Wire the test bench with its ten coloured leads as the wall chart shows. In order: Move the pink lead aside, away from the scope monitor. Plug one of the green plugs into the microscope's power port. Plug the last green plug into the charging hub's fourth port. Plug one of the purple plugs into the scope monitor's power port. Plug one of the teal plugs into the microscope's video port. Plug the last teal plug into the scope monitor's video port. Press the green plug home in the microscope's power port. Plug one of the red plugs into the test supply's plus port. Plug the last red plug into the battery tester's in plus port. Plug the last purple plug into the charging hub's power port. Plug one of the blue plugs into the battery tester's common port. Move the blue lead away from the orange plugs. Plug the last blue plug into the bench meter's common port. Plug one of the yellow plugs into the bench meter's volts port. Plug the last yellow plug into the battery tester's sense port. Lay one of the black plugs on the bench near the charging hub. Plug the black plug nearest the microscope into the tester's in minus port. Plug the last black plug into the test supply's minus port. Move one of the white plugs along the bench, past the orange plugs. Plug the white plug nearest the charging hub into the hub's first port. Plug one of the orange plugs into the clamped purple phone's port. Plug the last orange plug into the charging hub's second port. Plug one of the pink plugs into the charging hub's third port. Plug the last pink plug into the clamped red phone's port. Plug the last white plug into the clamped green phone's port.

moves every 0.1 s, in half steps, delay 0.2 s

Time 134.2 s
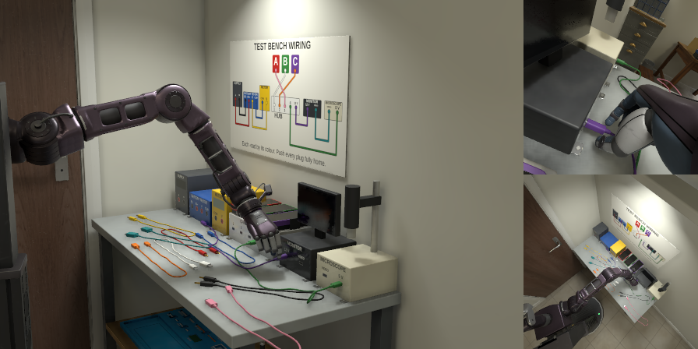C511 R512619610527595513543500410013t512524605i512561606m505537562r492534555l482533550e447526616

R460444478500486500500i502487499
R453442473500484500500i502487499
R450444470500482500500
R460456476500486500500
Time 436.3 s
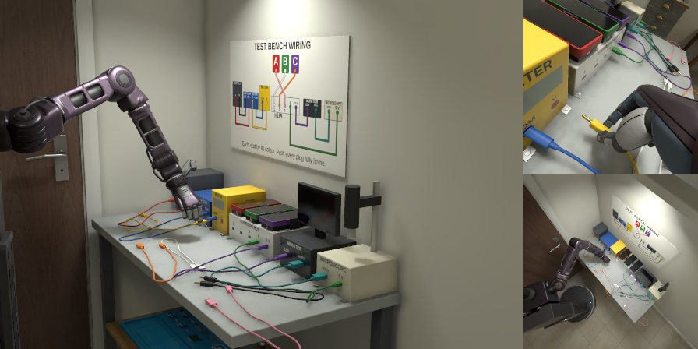C511 R455618680518594528553514417001t514530605i514548606m505538553r491536547l482535543e398517680

hold
R498498500
hold
hold
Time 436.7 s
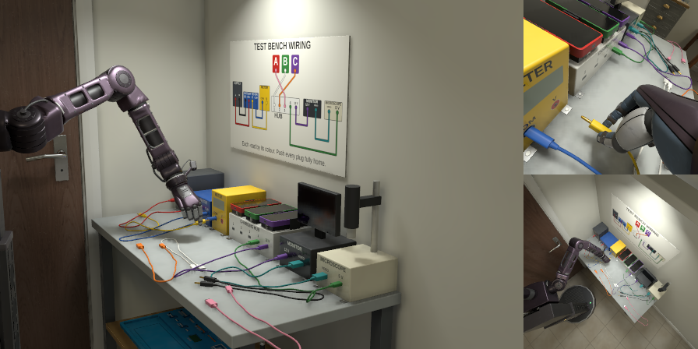C511 R455618680518594528553514417001t513529605i514548606m505538553r491536547l482535543e398517680

hold
hold
hold
hold
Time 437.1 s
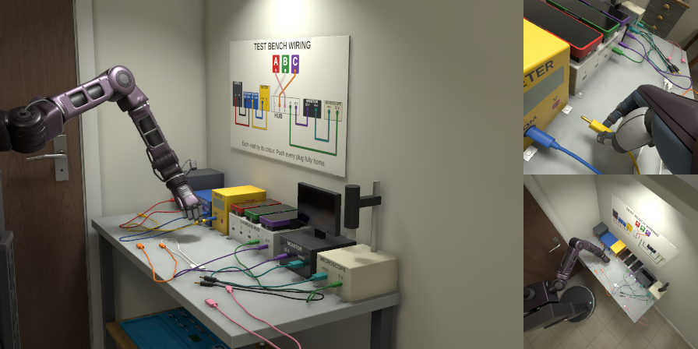C511 R455617680518594528553514417001t513529605i514548606m505538553r491536547l482535543e398517680

hold
hold
R509502507t502510497i501490496
R520504513500498500500i501489496
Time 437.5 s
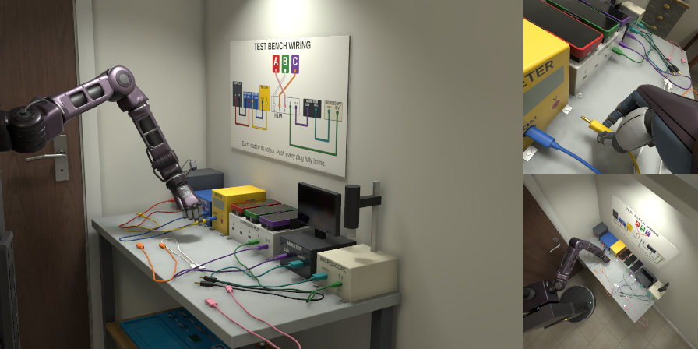C511 R455617680518594528553514417001t513529605i514548606m505538553r491536547l482535543e398517680

R527504516498498500500m500500499
R523504514
R518502511
R513500508
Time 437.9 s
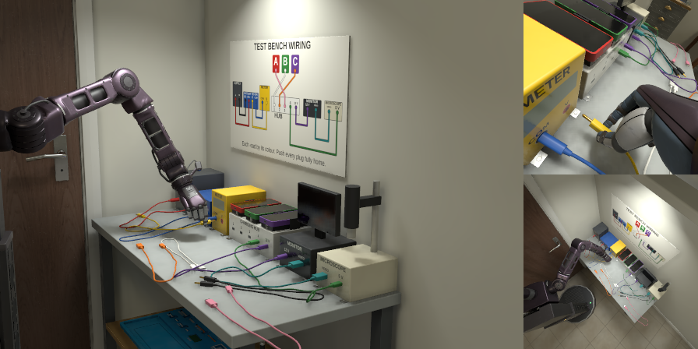C511 R459618683518595527554514417001t514529605i513548606m505538553r491536547l482535543e401518678

R507500503
hold
hold
hold
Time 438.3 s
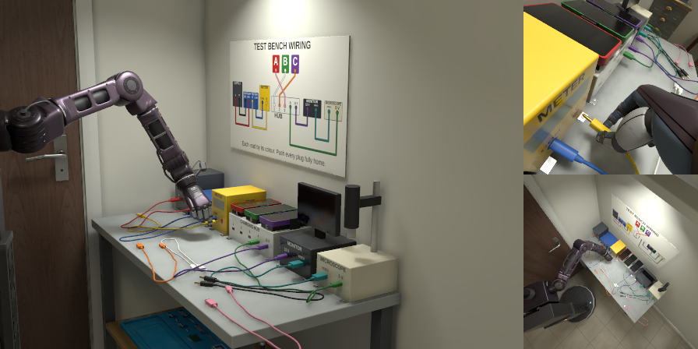C511 R462619684518595527554514417001t514529605i513548606m505538553r491536547l482535543e404520677

R503498504502492500500
R505498507502488500500
R503498506502490500500t500511496
hold
hold
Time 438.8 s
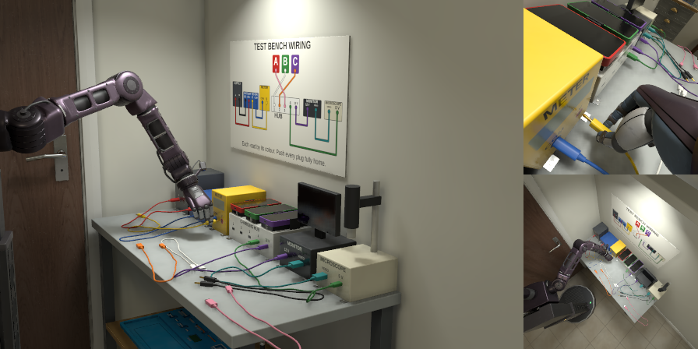C511 R463619685517594529558514420001t514529605i513548606m505538553r491536547l482535543e404520677

hold
hold
hold
R499500496
R501500494498500500500
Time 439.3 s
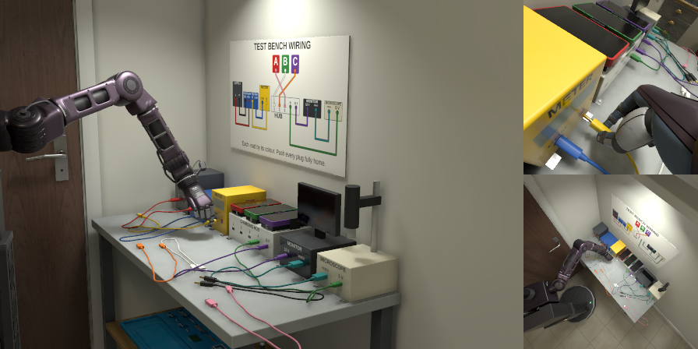C511 R463619686516594529559514421001t514529604i513548606m505538553r491536547l482535543e404520677

R501500494
hold
hold
hold
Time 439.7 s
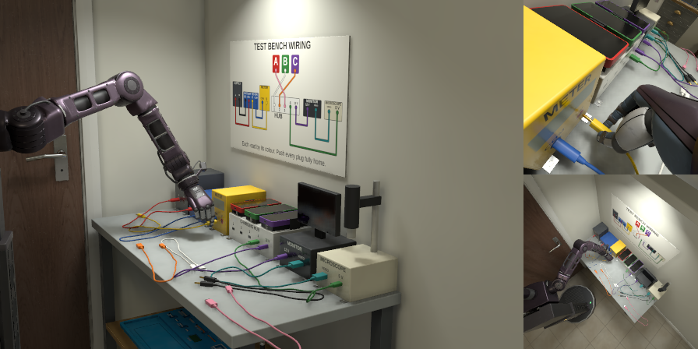C511 R463619685516595528559514421001t514529604i513548606m505538553r491536547l482535543e404520677

hold
R500498502t499510497
R505498503500498498500
R505498505
R505500503500496500500
R502500502
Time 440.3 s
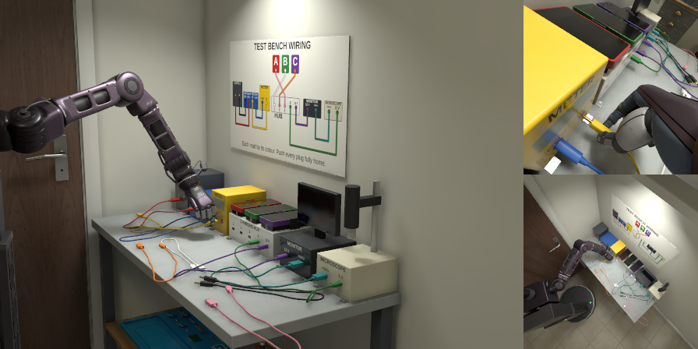C511 R464619685516595528560514421001t513529604i513548606m505538553r491536547l482535543e404521677

Rt502512496i502487495
R500498502t503515495i503485494
Rt503517494i503483493
Rt503519493i503481492
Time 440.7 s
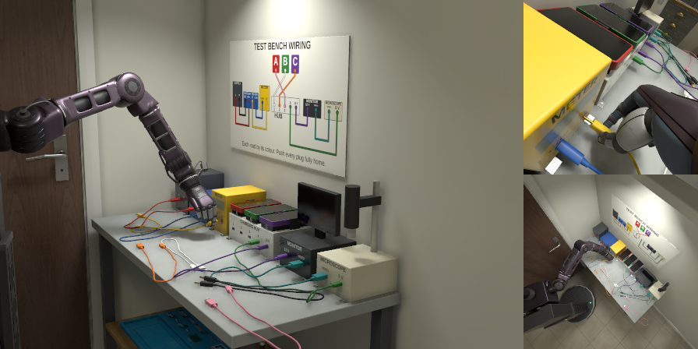C511 R464619686516595528561514422001t512529604i513548606m505538553r491536547l482535543e405521676

Rt503520492i503479490
Rt504521492i504478490
R498498498t504517493i501481491
R493498495t504511496i500487495
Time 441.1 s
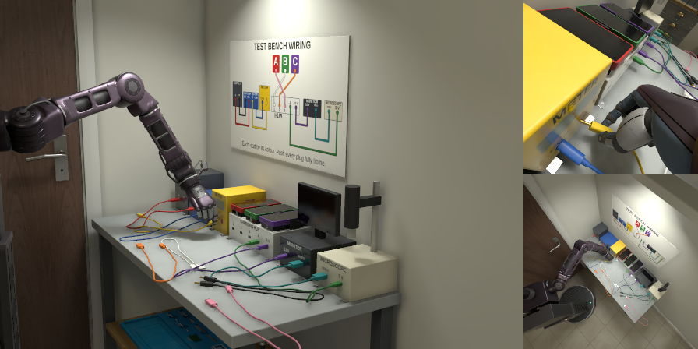C511 R465619686516595529561514422000t511530604i516547606m505538553r491536547l482535543e405521676

R493498493t505510497i501490496
R493500493
Ri502490497
R498498498t501511497
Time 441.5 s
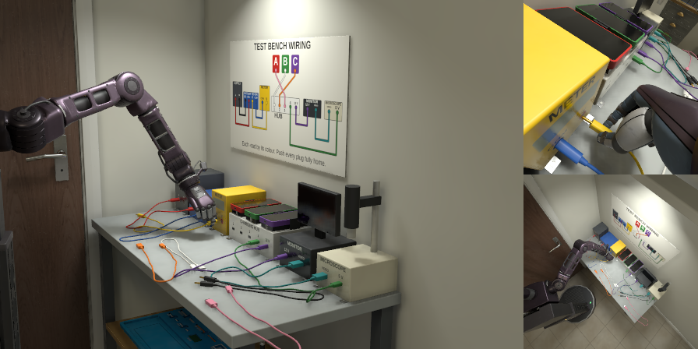C511 R464619685516594529561514422001t514529605i513548606m505537552r491536547l482535543e404521677

hold
hold
R496498499
hold
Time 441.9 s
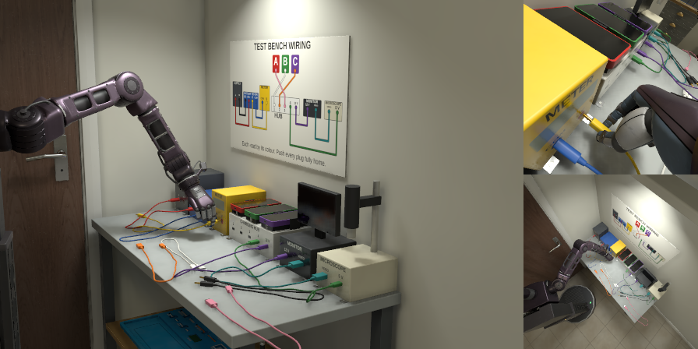C511 R464619685516595529561514422001t514529605i514548606m505537552r491536547l482535543e404521677

R496498501
hold
hold
hold
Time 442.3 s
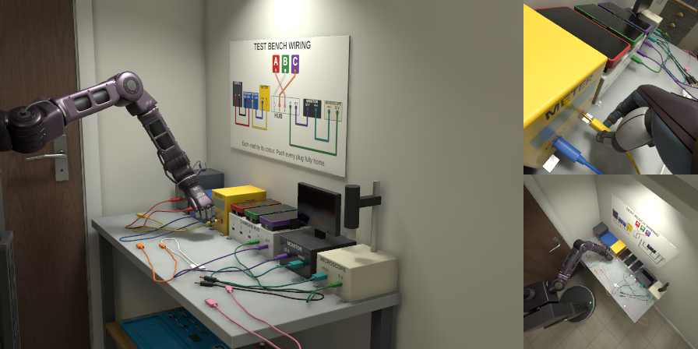C511 R463619685516595529561514422001t514529605i514548606m505537552r491536547l482535543e404520677

R498498500
hold
R503498504
R505498503
R504498501
Rt501511496i501487495
Rt502513495i502485494
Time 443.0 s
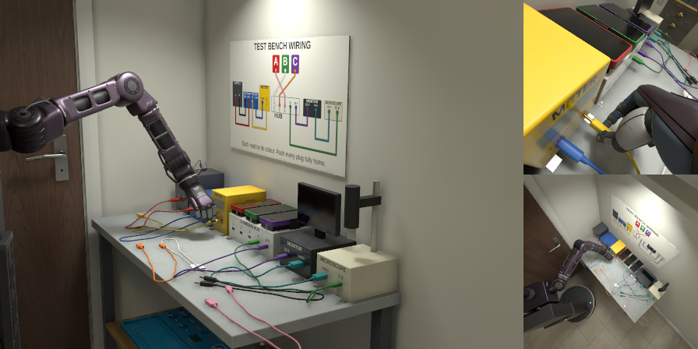C511 R464619686516595528561514422001t514529605i514548606m505537552r491536547l482535543e404521676

Rt502515494i503484493
Rt503518493i504482492
R498500500t503521492i504480491
R493500497t503521491i504479490
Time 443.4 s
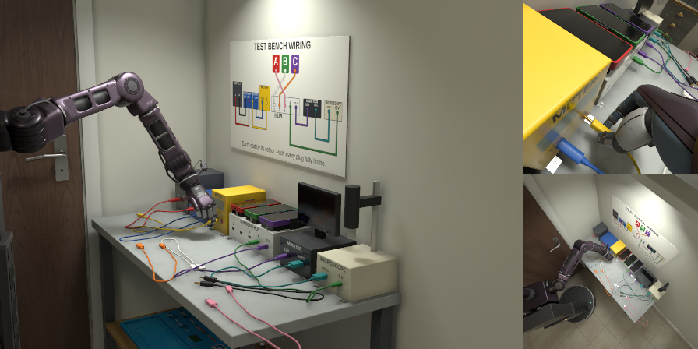C511 R464619686516595528561514422001t513529604i513548606m505537552r491536547l482535543e405521676

R491500495
R493500495t502518493i503482492
R498500498t502511496i502487495
R502500500t501509497i500489496
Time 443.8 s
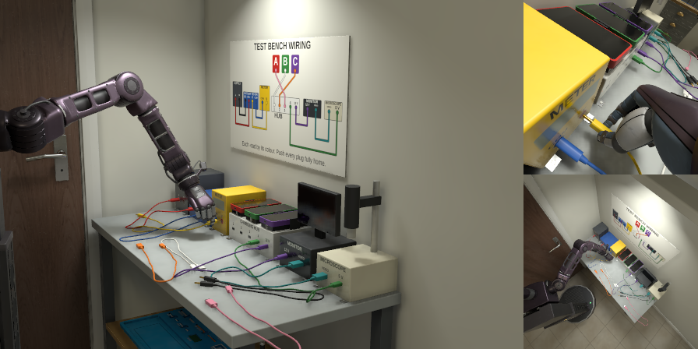C511 R463619686516595529561514422000t514530604i514548606m505537552r491536547l482535543e404521677

R504500501
R504500501t502511497
R502498502i502490497
hold
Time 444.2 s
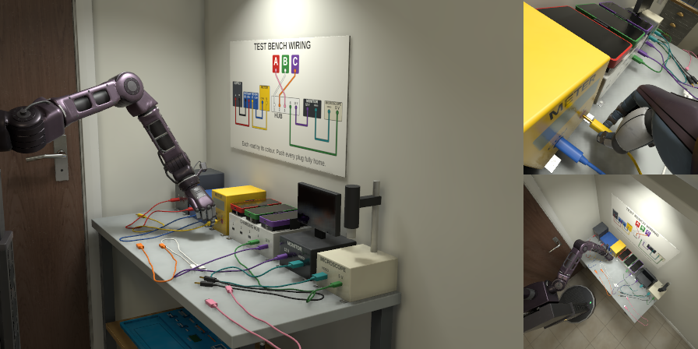C511 R464619686516595529561514422001t513529604i513548606m505537552r491536547l482535543e404521677

Rt502513496i502487495
Rt503514495i503484494
Rt503516494i503482493
R500500500t504519492i503480491
